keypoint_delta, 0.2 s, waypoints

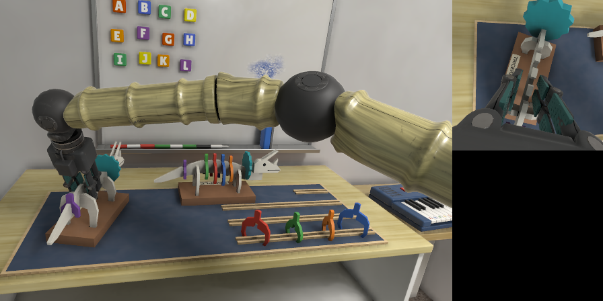R -314 374 722, 2 92 40, 100 0 -6, 30. Base. Camera 485, 3 33 94, 100 -8 0

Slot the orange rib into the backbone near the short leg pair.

R501499501494500501503500500 B500500500
